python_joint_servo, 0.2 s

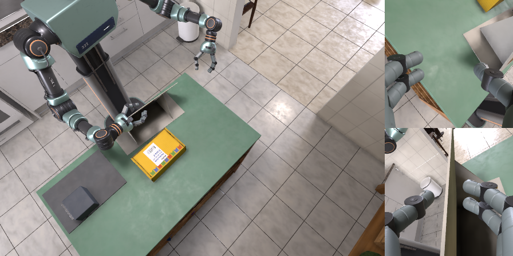R joints 10 19 97 92 -97 50, 450 -116 254, -7 94 -32, 84 -11 -53, 33, tips 0 -26 145, 12 24 146, -12 25 146. L joints 13 39 87 82 -85 47, 524 314 188, 23 -67 -71, -73 -60 33, 59, tips 0 39 146, 12 -38 146, -12 -38 147. Torso joints 887. Base. Camera 995 -388 1251, -26 32 -91, 80 61 -1
right.servo_j([0.183, 0.330, 1.694, 1.611, -1.698, 0.867])
right.gripper.move(0.033)
right.move_thumb(0.000, -0.026, 0.145)
right.move_index(0.012, 0.024, 0.146)
right.move_middle(-0.012, 0.025, 0.146)
left.servo_j([0.219, 0.687, 1.523, 1.425, -1.491, 0.827])
left.gripper.move(0.059)
left.move_thumb(0.000, 0.039, 0.146)
left.move_index(0.012, -0.038, 0.146)
left.move_middle(-0.012, -0.038, 0.147)
torso.move(0.887)
base.move(0.000, 0.000, 0.000)

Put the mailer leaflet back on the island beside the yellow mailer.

right.servo_j([0.196, 0.411, 1.714, 1.691, -1.680, 0.869])
left.move_thumb(0.000, 0.038, 0.146)
left.move_middle(-0.012, -0.037, 0.147)
